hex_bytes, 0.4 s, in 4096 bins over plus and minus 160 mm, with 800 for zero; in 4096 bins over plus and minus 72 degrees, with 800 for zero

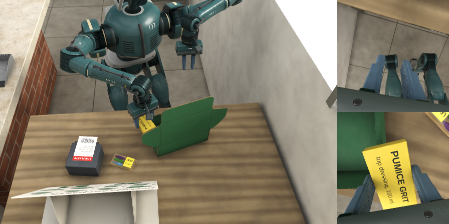R -80 935 715, 0 100 0, -84 0 -55, 55. L 108 875 989, 2 99 -16, -99 0 -13, 26. Base. Camera 1061, 2 77 63, 100 -2 0

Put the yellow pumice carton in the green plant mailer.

9E33DB90F8027FF90B847800800800800800800C2D800800800
